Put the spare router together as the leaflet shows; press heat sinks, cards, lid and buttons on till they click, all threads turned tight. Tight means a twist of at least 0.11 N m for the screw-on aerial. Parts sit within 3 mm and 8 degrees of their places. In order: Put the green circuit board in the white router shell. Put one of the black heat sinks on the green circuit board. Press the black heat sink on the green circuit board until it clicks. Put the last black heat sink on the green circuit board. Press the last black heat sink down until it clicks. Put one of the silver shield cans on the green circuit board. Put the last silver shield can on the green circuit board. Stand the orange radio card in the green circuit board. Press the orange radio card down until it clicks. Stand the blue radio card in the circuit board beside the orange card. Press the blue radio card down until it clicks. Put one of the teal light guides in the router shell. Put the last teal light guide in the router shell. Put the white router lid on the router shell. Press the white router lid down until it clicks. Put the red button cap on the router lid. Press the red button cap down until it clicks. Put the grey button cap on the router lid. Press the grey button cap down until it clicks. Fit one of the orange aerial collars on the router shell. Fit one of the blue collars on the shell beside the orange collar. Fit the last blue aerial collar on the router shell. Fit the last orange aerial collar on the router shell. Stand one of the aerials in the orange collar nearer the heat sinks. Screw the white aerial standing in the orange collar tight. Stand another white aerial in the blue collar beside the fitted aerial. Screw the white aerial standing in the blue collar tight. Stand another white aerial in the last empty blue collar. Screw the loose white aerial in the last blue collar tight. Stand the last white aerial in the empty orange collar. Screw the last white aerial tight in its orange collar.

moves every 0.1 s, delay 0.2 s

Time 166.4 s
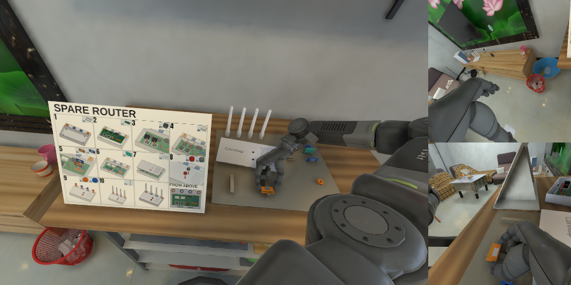C546 R553626326498572431400500504022t515522624i515573625m506544571r490540562l479539556e612551307 L380551209500600500576500435096t515512623i521394624m504394625r487393622l472396602e406546128 E461540

Rm500500497r500500497l500500498
Rm500500497r500500497l500500498
hold
R499498501m500500497r500501498l500501498
R499497501
R499494501
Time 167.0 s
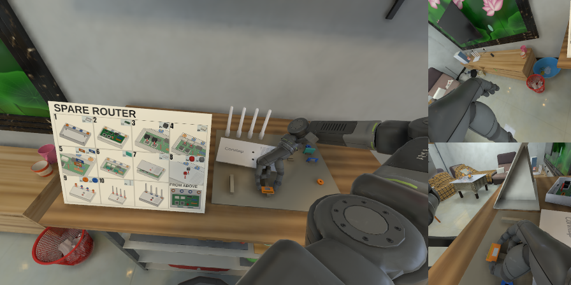C546 R553626326498572431400500504022t515522624i515573625m506544567r490540559l479540553e613551307 L380551209500600500576500435096t515512623i521394624m504394625r487393622l472396602e406546128 E461540

R499492500m500501499r499502499l500501500
R499492500
hold
R499498501
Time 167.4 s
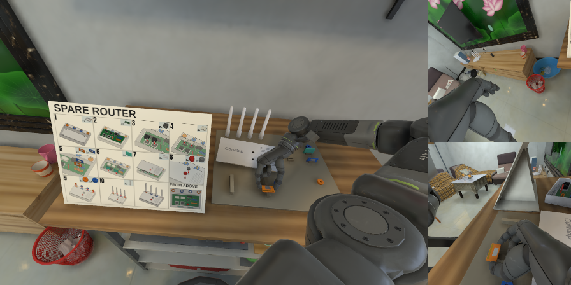C546 R553624326498572431400500504022t515522624i515573625m506544565r490542557l478541552e613550306 L380551209500600500576500435096t515512623i521394624m504394625r487393622l472396602e406546128 E461540

hold
hold
R502487503504500500500
R507477506509500500500
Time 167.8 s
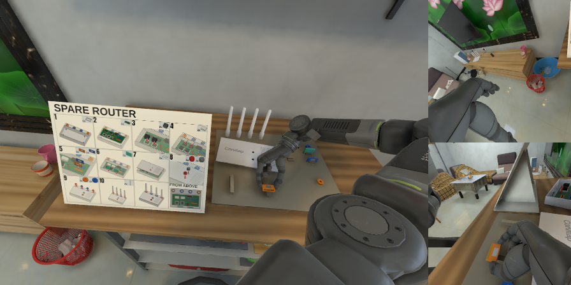C546 R553623326498572431400500504022t515522624i515573625m506545564r490542557l478541552e613550306 L380551209500600500576500435096t515512623i521394624m504394625r487393622l472396602e406546128 E461540

R514478513519500499500e515493471
R520488519527500499500
R524494523533501499500
R526496523534501499500
